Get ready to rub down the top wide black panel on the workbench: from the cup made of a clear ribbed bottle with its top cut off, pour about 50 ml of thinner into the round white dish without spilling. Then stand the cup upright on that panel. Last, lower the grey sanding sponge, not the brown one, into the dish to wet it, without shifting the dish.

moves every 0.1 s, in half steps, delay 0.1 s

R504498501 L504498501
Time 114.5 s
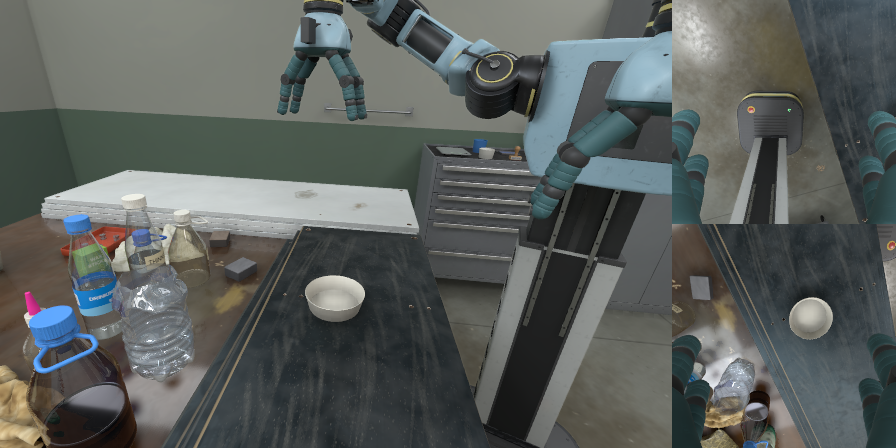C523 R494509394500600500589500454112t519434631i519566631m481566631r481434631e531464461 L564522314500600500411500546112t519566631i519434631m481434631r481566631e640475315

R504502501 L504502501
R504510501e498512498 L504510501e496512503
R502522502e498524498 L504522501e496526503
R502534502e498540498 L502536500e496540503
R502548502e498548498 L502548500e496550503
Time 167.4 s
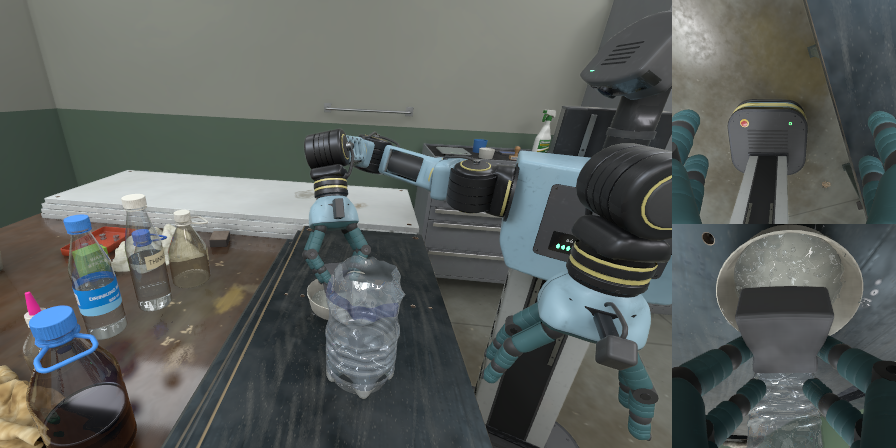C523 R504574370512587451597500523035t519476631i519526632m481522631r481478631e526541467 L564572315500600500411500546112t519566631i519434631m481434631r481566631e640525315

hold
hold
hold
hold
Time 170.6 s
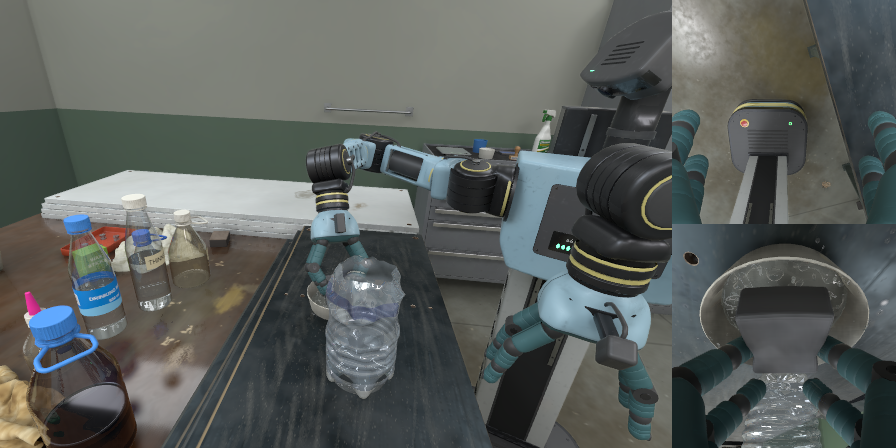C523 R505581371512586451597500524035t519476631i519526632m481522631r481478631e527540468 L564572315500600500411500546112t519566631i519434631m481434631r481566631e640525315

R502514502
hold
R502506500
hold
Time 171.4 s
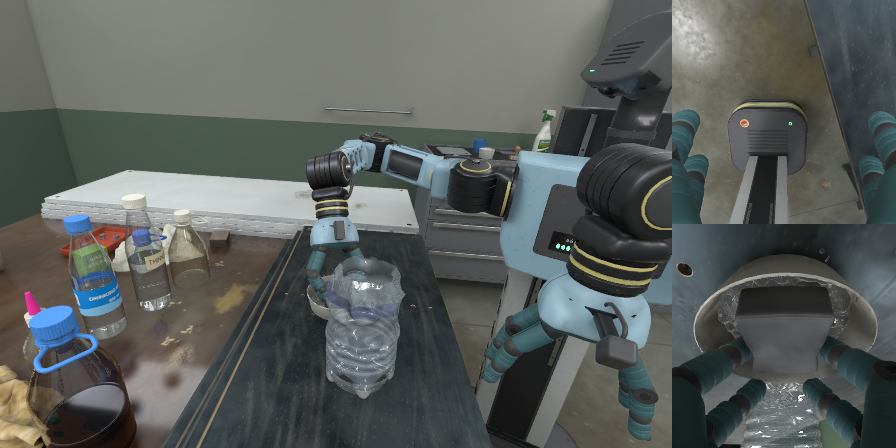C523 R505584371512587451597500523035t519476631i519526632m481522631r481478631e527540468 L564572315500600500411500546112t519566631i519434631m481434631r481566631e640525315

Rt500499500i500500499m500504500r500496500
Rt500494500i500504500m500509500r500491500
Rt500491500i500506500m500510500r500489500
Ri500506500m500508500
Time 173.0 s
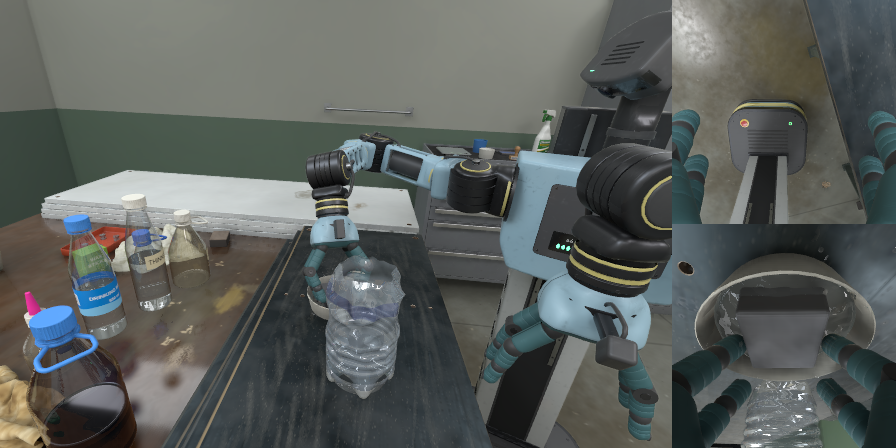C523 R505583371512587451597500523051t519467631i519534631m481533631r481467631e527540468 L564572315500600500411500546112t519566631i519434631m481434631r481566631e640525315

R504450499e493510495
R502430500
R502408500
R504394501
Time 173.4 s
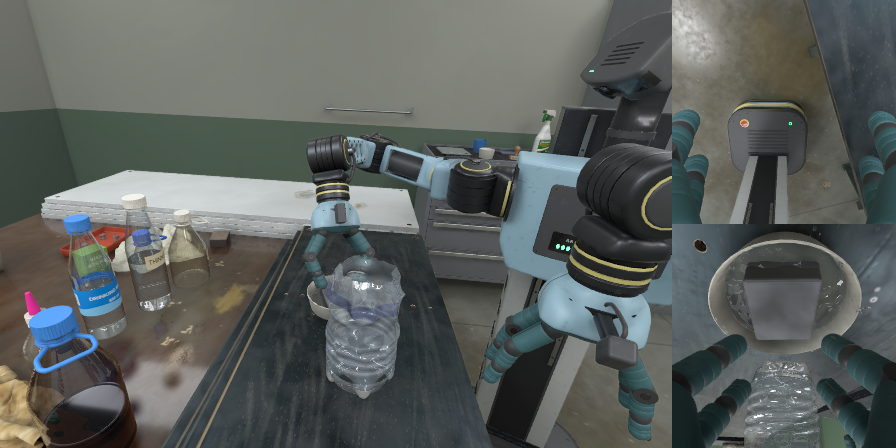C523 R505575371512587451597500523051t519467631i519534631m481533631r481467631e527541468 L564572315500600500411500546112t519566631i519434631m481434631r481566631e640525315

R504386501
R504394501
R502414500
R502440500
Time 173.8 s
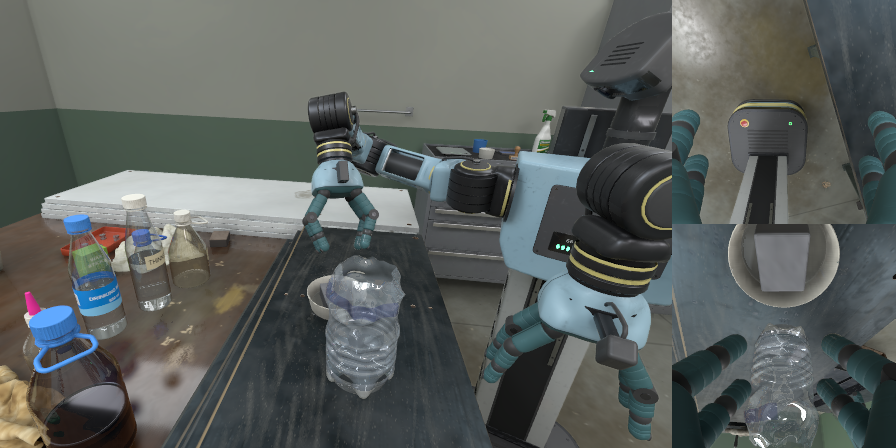C523 R505557371512587451597500523051t519467631i519534632m481533631r481467631e523541464 L564572315500600500411500546112t519566631i519434631m481434631r481566631e640525315

R502466500
hold
R504492501
hold
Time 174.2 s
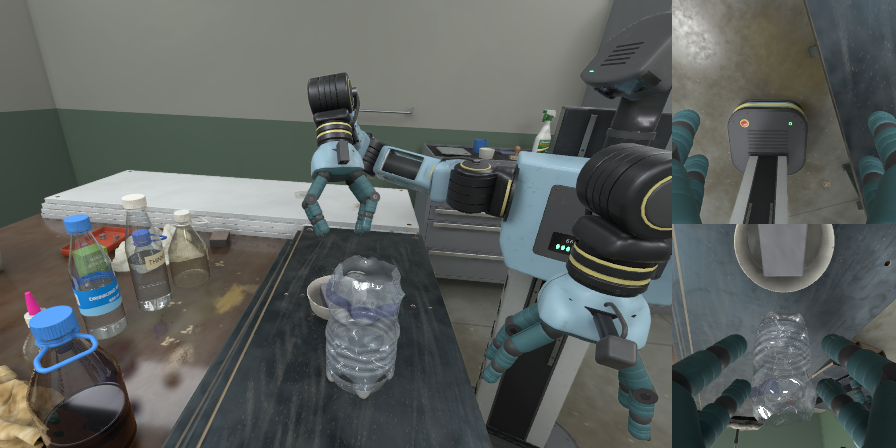C523 R505552371512587451597500523051t519467631i519534631m481533631r481467631e521541461 L564572315500600500411500546112t519566631i519434631m481434631r481566631e640525315

hold
hold
hold
hold
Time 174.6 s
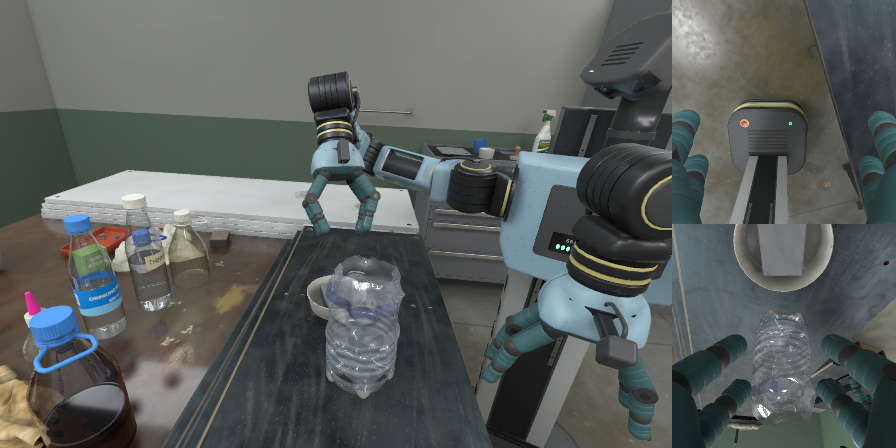C523 R505551371512587451597500523051t519467631i519534632m481533631r481467631e521541461 L564572315500600500411500546112t519566631i519434631m481434631r481566631e640525315

hold
hold
hold
hold
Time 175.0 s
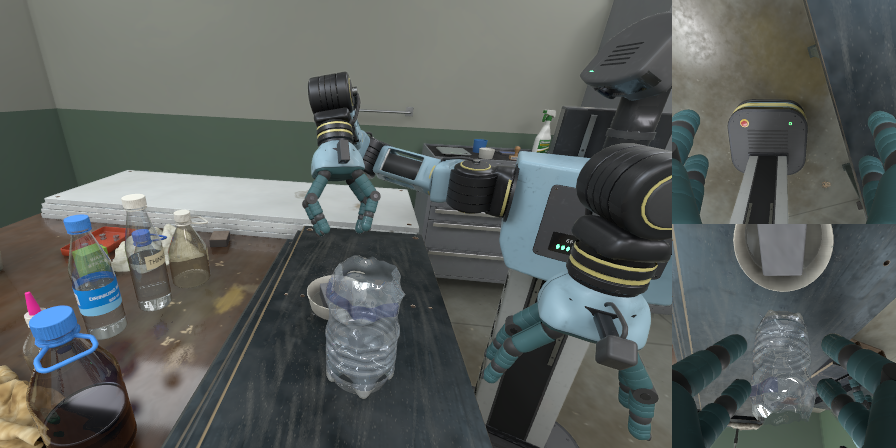C523 R505552371512587451597500523051t519467631i519534632m481533631r481467631e521541461 L564572315500600500411500546112t519566631i519434631m481434631r481566631e640525315

hold
hold
hold
hold
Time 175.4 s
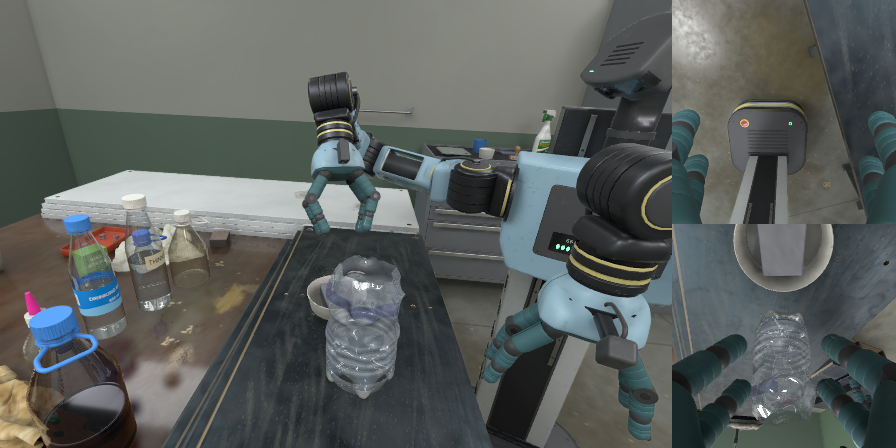C523 R505552371512587451597500523051t519467631i519534631m481533631r481467631e521541461 L564572315500600500411500546112t519566631i519434631m481434631r481566631e640525315

hold
hold
hold
hold
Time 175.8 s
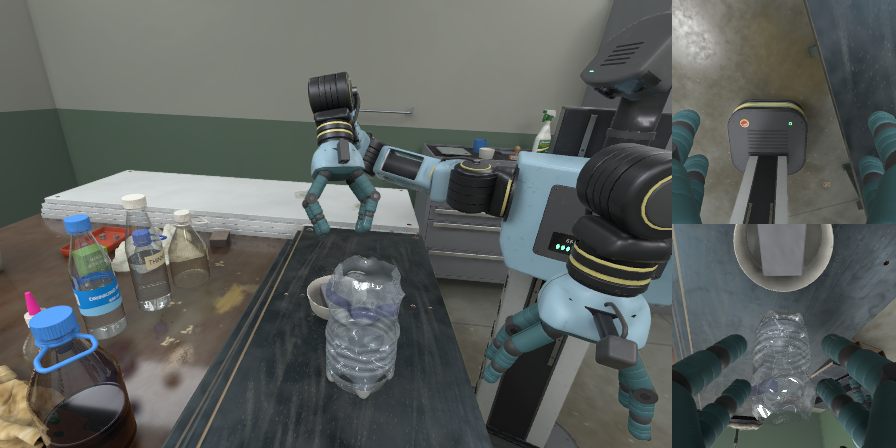C523 R505552371512587451597500523051t519467631i519534632m481533631r481467631e521541461 L564572315500600500411500546112t519566631i519434631m481434631r481566631e640525315

done
